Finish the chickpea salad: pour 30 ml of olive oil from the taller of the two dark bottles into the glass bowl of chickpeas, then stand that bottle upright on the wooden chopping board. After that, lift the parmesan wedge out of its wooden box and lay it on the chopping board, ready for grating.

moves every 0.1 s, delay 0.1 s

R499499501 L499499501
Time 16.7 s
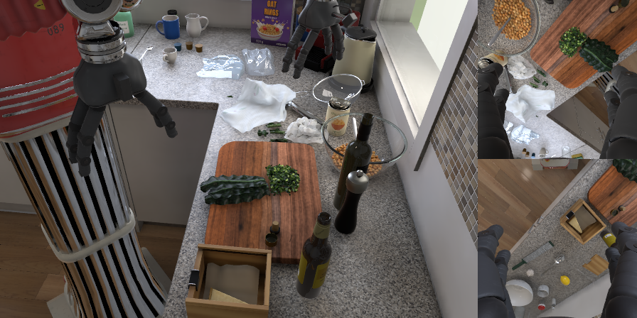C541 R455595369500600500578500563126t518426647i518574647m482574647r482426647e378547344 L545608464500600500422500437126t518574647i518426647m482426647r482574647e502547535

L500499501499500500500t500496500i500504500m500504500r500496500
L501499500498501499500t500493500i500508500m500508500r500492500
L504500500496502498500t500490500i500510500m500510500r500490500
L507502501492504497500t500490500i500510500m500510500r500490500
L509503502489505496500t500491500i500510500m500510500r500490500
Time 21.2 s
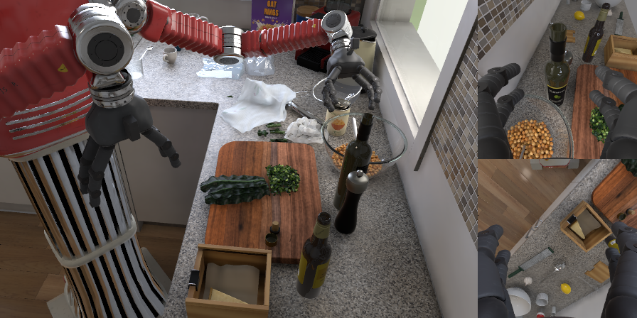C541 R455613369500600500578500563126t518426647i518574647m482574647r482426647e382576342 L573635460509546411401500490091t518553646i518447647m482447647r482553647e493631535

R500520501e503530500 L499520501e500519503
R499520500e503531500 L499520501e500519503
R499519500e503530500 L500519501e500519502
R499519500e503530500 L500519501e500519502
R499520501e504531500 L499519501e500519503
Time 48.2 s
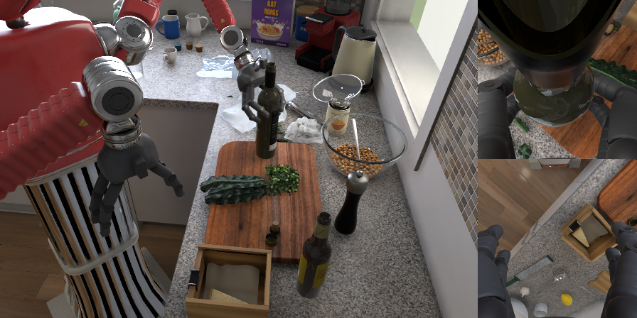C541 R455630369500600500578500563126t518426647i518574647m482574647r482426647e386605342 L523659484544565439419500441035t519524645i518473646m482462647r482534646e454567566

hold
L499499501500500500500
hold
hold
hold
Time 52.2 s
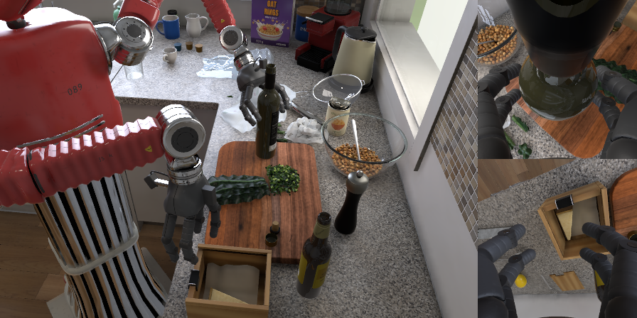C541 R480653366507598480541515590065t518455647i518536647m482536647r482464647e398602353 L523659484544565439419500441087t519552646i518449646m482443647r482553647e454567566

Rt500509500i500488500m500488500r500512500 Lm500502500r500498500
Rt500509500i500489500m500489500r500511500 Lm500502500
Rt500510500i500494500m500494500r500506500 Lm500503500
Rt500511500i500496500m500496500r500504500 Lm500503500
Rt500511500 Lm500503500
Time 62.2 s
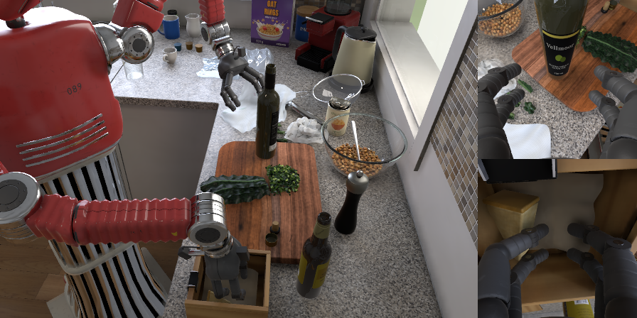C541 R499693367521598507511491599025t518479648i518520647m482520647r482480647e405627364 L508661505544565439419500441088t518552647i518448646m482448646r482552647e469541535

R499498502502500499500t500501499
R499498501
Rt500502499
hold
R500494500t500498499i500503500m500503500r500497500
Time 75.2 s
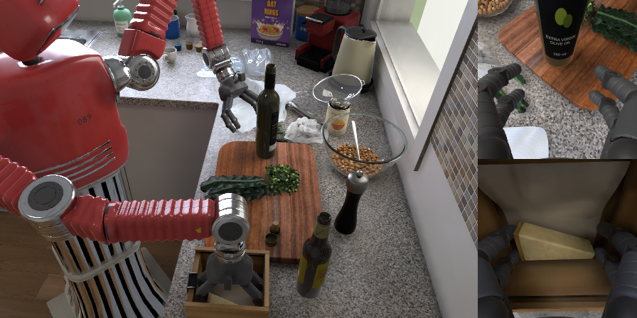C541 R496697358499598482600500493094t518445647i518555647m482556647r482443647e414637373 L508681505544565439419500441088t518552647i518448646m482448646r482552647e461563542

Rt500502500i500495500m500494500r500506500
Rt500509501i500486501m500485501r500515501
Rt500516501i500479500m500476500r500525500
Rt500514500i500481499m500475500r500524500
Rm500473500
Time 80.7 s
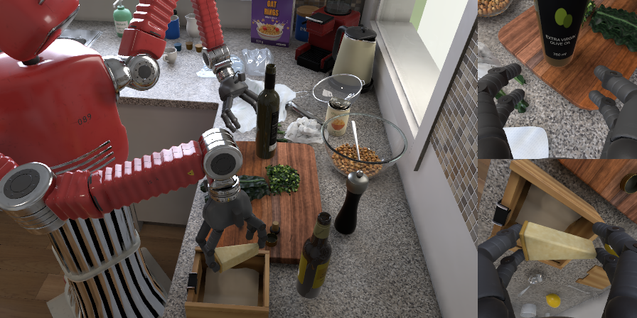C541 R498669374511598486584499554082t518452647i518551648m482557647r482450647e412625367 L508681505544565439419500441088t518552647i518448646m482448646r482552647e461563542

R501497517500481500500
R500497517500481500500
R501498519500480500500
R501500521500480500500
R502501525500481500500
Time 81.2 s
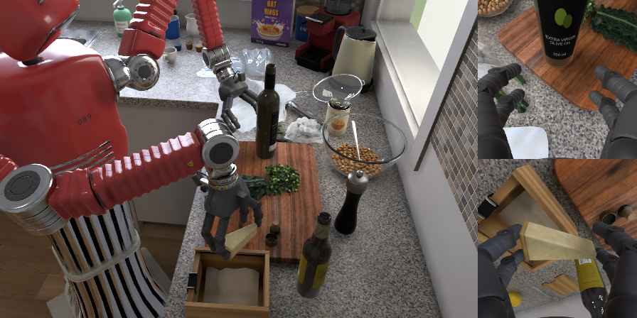C541 R499668383515598490560499580082t518452647i518551648m482557647r482450647e412626367 L508681505544565439419500441088t518552647i518448646m482448646r482552647e461563542

R502502526500481500500e504500506
R502503526500481500500e503500506
R502503527500481500500
R502503528500481500500
R502504527500481500500
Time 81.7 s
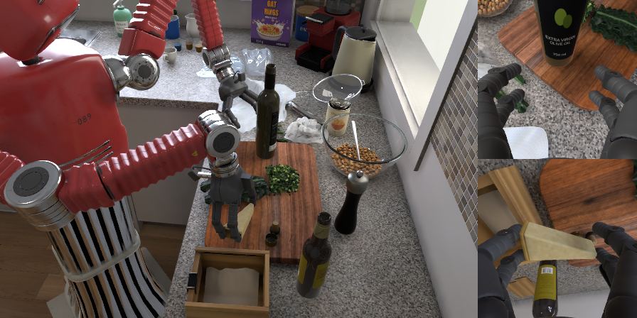C541 R500671397517598496529499596082t518452647i518551648m482557647r482450647e414627370 L508681505544565439419500441088t518552647i518448646m482448646r482552647e461563542

R502505525500482500500
R502511520500485500500
R501518514500490500500
R500525507501495499500
R499529503
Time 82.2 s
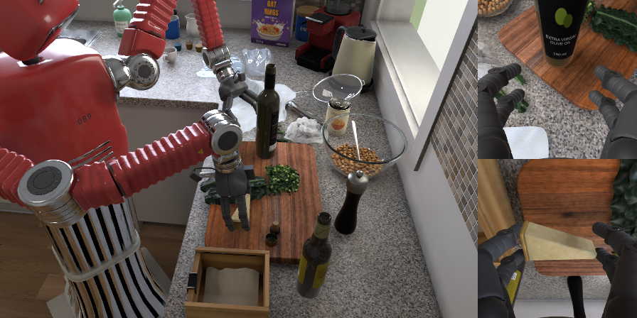C541 R501677407518598500504499600082t518452647i518551648m482557647r482450647e416630375 L508681505544565439419500441088t518552647i518448646m482448646r482552647e461563542

R499529500500500500500
R500527501
R500519501
R499512500
R499506499
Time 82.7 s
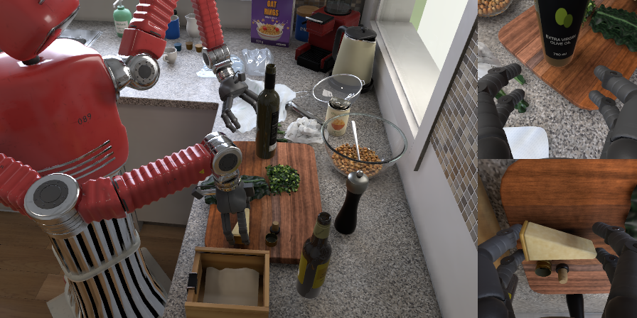C541 R501691407518598501503499600082t518452647i518551648m482557647r482450647e415638375 L508681505544565439419500441088t518552647i518448646m482448646r482552647e461563542

R500502500
hold
hold
hold
Rt500503500m500494501r500502500
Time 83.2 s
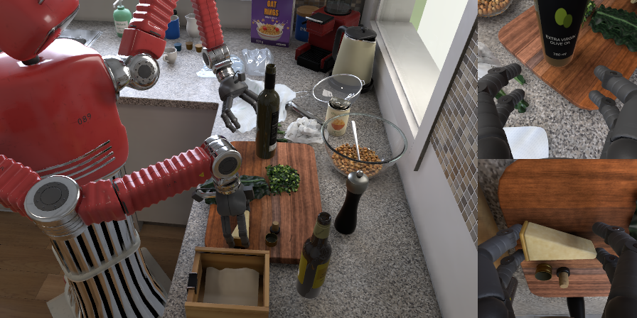C541 R501692407518598501503499600082t518452647i518551648m482557647r482450647e415640375 L508681505544565439419500441088t518552647i518448646m482448646r482552647e461563542

Rt500499500m500499500r500499500
Ri500501500m500501500
Rt500499500r500499500
Ri500502500m500501500r500499500
Rt500499500i500502500r500498500
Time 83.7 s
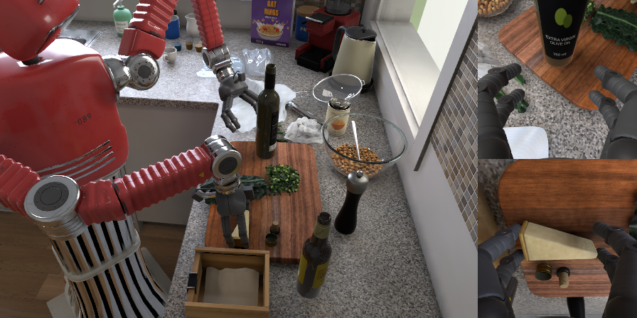C541 R501692407518598501503499600085t518450647i518551648m482559647r482448647e415640375 L508681505544565439419500441088t518552647i518448646m482448646r482552647e461563542

Rt500495500i500506500m500504500r500495500
Rt500487500i500510500m500509500r500491500
Rt500486500i500511500m500511500r500489500
Rt500491499i500508499m500506500
Rm500501500
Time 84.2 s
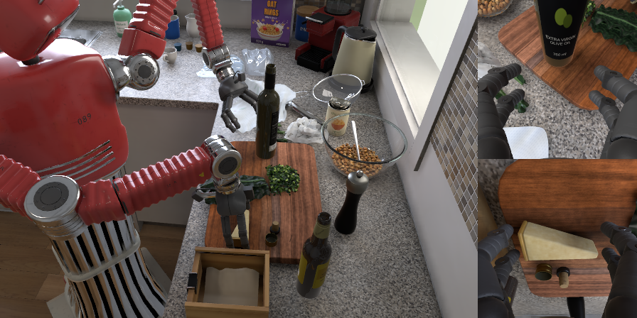C541 R501692407518598501503499600110t518437647i518562648m482570647r482438647e415640375 L508681505544565439419500441088t518552647i518448646m482448646r482552647e461563542

Rm500497500r500498499
Rm500497500
Rm500497500
Rm500497500
hold
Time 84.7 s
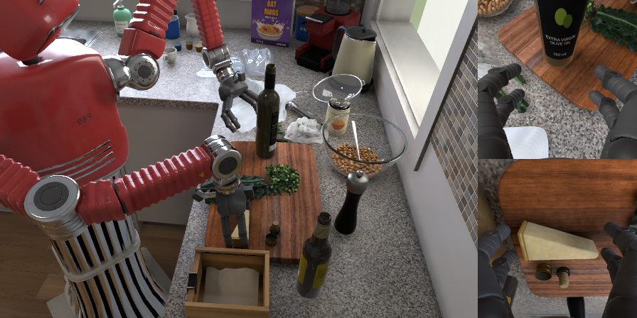C541 R501692407518598501503499600114t518435646i518565647m482567647r482435646e415640375 L508681505544565439419500441088t518552647i518448646m482448646r482552647e461563542

R500498500
R500495501
R499490501
R499483501e502489499
R499477500e501485498
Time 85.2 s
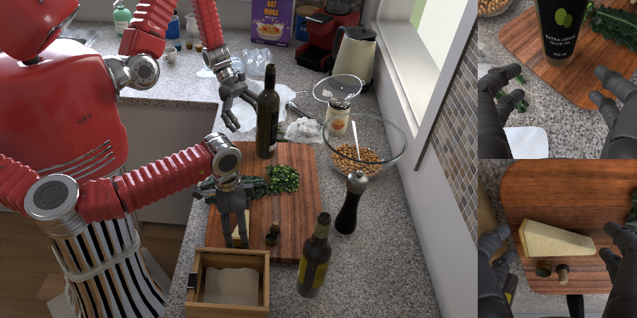C541 R501690407518598501503499600114t518435646i518565647m482565647r482435646e415639375 L508681505544565439419500441088t518552647i518448646m482448646r482552647e461563542

R498472500
R495468499
R492464498
R489463496
R487464495
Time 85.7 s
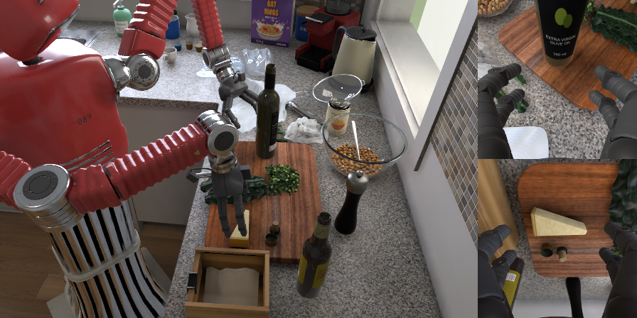C541 R499674407518598501503499600114t518435646i518565647m482565647r482435646e415631373 L508681505544565439419500441088t518552647i518448646m482448646r482552647e461563542

R487471495
R490480497
R495489498
R498495500
hold
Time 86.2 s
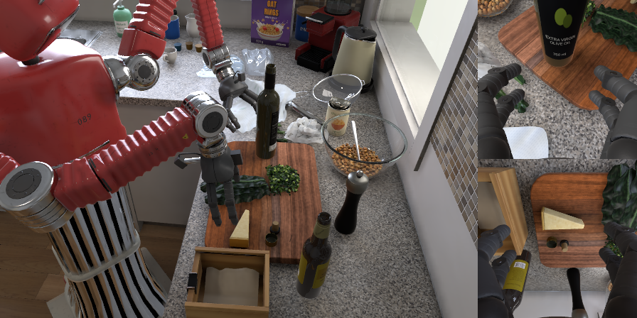C541 R494664405518598500503499600114t518435646i518565647m482565647r482435646e413625368 L508681505544565439419500441088t518552647i518448646m482448646r482552647e461563542

hold
hold
hold
hold
hold
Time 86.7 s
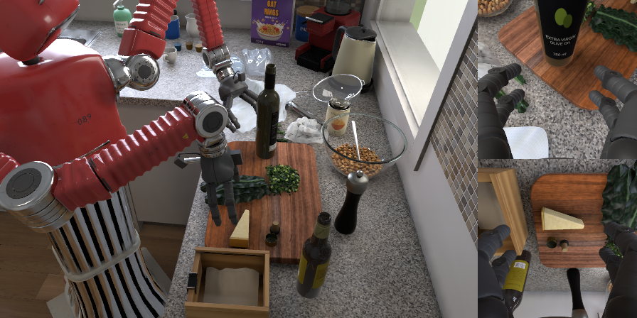C541 R494664405518598501503499600114t518435646i518565647m482565647r482435646e413625368 L508681505544565439419500441088t518552647i518448646m482448646r482552647e461563542

hold
hold
hold
hold
R500499500
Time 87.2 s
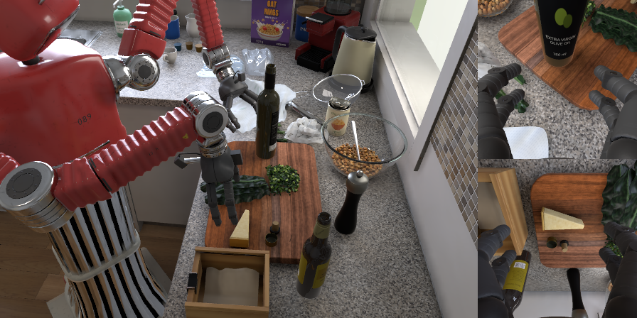C541 R494664405518598501503499600114t518435646i518565647m482565647r482435646e413625368 L508681505544565439419500441088t518552647i518448646m482448646r482552647e461563542

hold
hold
hold
hold
hold
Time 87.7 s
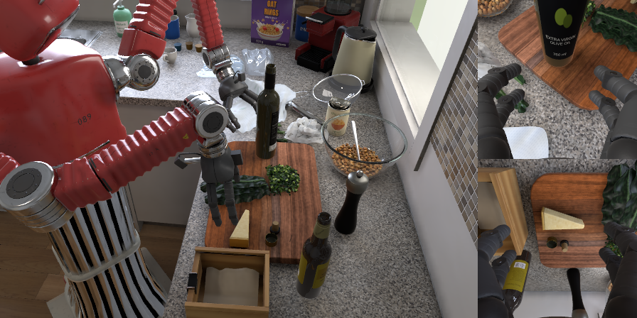C541 R494664405518598501503499600114t518435646i518565647m482565647r482435646e413625368 L508681505544565439419500441088t518552647i518448646m482448646r482552647e461563542

hold
hold
hold
hold
hold
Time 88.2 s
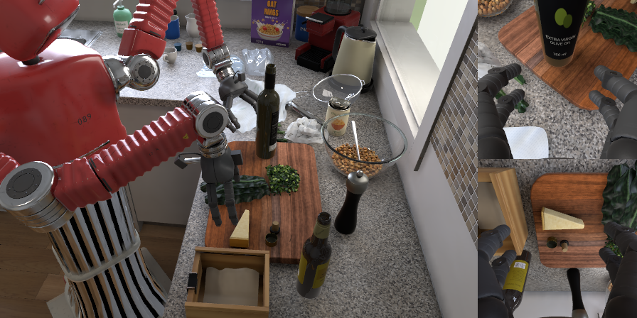C541 R494664405518598501503499600114t518435646i518565647m482565647r482435646e413625368 L508681505544565439419500441088t518552647i518448646m482448646r482552647e461563542

done
